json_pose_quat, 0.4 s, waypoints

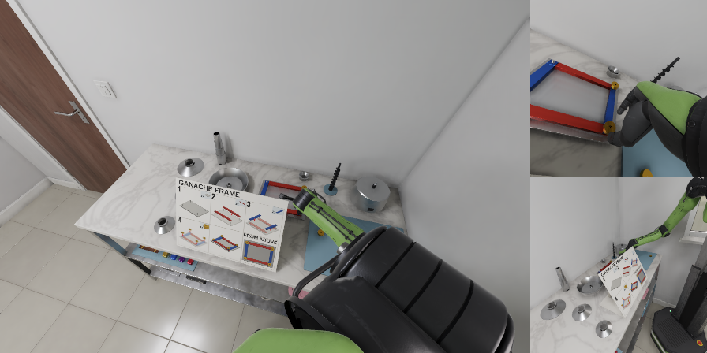R 415 -487 72, 6 3 -100, 40 -92 0, 26, tips 15 19 124, 15 75 125, 6 44 74, -10 40 66. Base. Head -38 48. Camera 112 -49 837, 53 -41 -74, -62 -79 0
{"arm": {"position": [0.415, -0.487, 0.072], "rotation": [0.006, -0.979, -0.203, -0.034], "gripper": 0.026, "thumb": [0.015, 0.019, 0.124], "index": [0.015, 0.075, 0.125], "middle": [0.006, 0.044, 0.074], "ring": [-0.010, 0.040, 0.066]}, "base": [0.000, 0.000, 0.000], "head": [-0.663, 0.839]}

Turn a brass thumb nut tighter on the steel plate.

{"arm": {"position": [0.417, -0.487, 0.039], "rotation": [0.001, -0.956, -0.294, 0.003], "middle": [0.006, 0.044, 0.075]}, "base": [0.000, 0.000, -0.001]}
